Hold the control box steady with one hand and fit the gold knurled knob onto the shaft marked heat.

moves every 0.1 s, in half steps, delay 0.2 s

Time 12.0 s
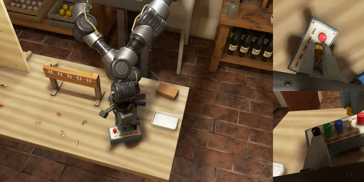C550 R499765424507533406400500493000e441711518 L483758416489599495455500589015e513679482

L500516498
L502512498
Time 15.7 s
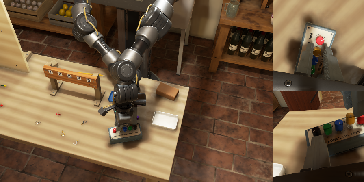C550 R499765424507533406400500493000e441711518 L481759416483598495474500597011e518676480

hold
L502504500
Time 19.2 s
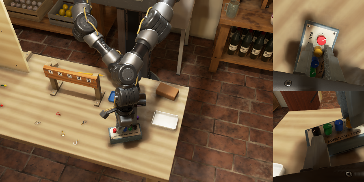C550 R499765424507533406400500493000e441711518 L482764416483598495474500597021e518680480

hold
hold
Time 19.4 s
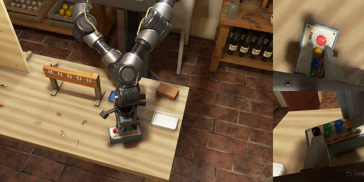C550 R499765424507533406400500493000e441711518 L482764416483598495474500597021e518680480

hold
L500500498
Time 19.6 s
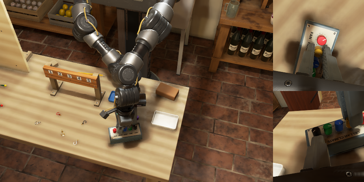C550 R499765424507533406400500493000e441711518 L482764416483598495474500597015e518680480

L500496498
L500492498
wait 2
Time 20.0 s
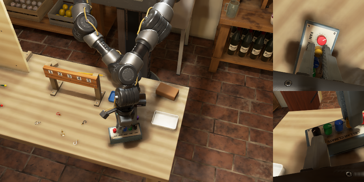C550 R499765424507533406400500493000e441711518 L483764416483598495474500597015e518680480

R498510500
hold
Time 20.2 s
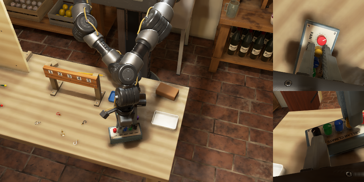C550 R499765424507533406400500493000e441711518 L483764416483598495474500597015e518680480

hold
L500500498
L500502498500500500515
L500504498500500500507
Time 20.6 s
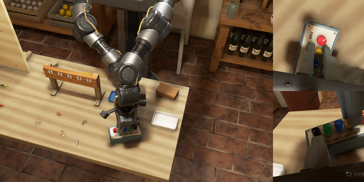C550 R499765424507533406400500493000e441711518 L483764416483598495474500597015e518680480

L500502500
L500500500
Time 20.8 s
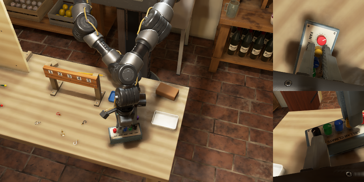C550 R499765424507533406400500493000e441711518 L483764416483598495474500597015e518680480

R500508502 L502500500
R499502504 L500494500
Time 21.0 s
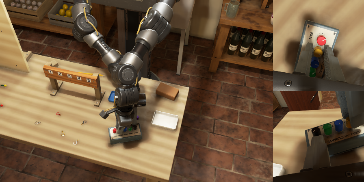C550 R498765424507533406400500493000e441711518 L482764416483598495474500597022e518680480

R498492509 L500484500
R497472517 L502466500
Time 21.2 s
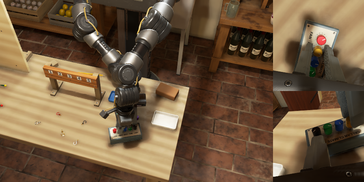C550 R499765424507533406400500493000e441711518 L482764416483598495474500597022e518680480

R497450527 L502448502
R498436535 L502432502
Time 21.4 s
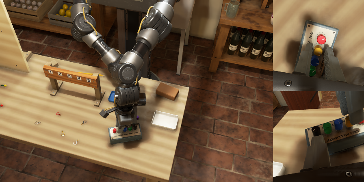C550 R498765425507534406400500493000e439711517 L483762416483598495474500597022e518678480

R497432537500500500530 L503426504
R496434535 L504430501
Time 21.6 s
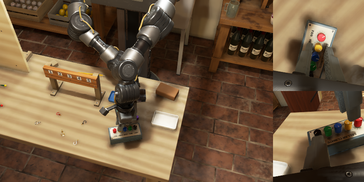C550 R498760428507534406400500493000e436708516 L483757416483598495474500597022e520675479

R498440531 L504436501
R498454523 L502452502
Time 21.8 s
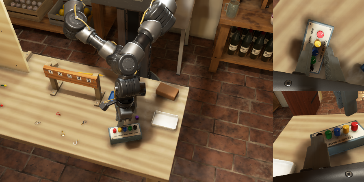C550 R498752432507534406400500493002e429703514 L483748416483598495474501597022e521667479

R499468514 L500466502
R499484508 L500484502
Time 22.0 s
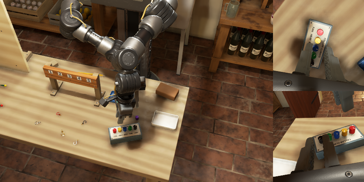C550 R498748434507534406400500493023e427702513 L483744416483598495474501597022e522665480

hold
hold
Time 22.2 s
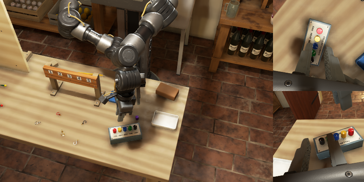C550 R498745436507534406400500493030e426701513 L483741416483598495474500597022e522662480

hold
L500500500
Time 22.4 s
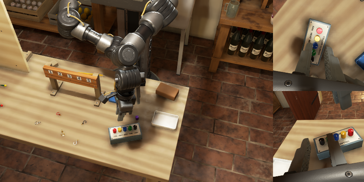C550 R498745436507534406400500493030e425701513 L484741416483598495474500597022e522662480

hold
hold
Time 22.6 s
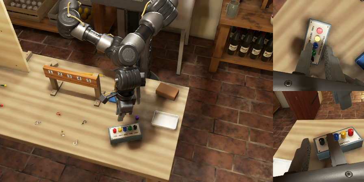C550 R498745436507534406400500493030e425701513 L484741416483598495474500597022e522662480

hold
hold
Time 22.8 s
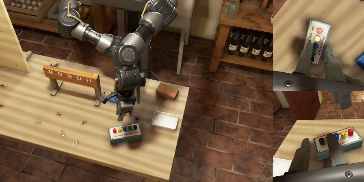C550 R498745436507534406400500493030e425701513 L484741416483598495474500597022e522662480

hold
hold
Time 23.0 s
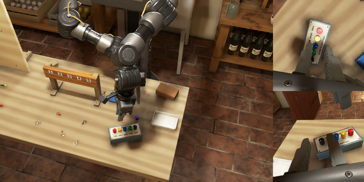C550 R498745436507534406400500493030e425701513 L484741416483598495474500597022e522662480

done
